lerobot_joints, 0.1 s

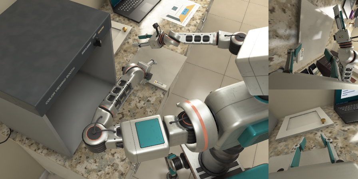R joints 87 -13 -101 46 -133 30 38, 772 239 66, 66 56 -50, 65 -76 0, 64. L joints 79 82 -78 132 103 -53 -78, 499 266 97, 46 -54 -71, 43 -56 71, 96. Torso joints 284. Camera -261 629 1167, 53 -18 -83, -33 -94 0
{"right_j1.pos": 87.1, "right_j2.pos": -13.2, "right_j3.pos": -101.3, "right_j4.pos": 45.7, "right_j5.pos": -132.7, "right_j6.pos": 30.3, "right_j7.pos": 37.8, "right_grip.pos": 45, "left_j1.pos": 79.0, "left_j2.pos": 81.7, "left_j3.pos": -77.8, "left_j4.pos": 131.6, "left_j5.pos": 102.7, "left_j6.pos": -53.5, "left_j7.pos": -78.1, "left_grip.pos": 67, "t1.pos": 284.3}

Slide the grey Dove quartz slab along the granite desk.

{"right_j1.pos": 84.3, "right_j2.pos": -14.3, "right_j3.pos": -101.6, "right_j4.pos": 43.2, "right_j5.pos": -134.6, "right_j6.pos": 28.3, "right_j7.pos": 38.7, "right_grip.pos": 45, "left_j1.pos": 75.7, "left_j2.pos": 81.7, "left_j3.pos": -79.4, "left_j4.pos": 131.4, "left_j5.pos": 98.1, "left_j6.pos": -49.5, "left_j7.pos": -79.4, "left_grip.pos": 67, "t1.pos": 284.3}
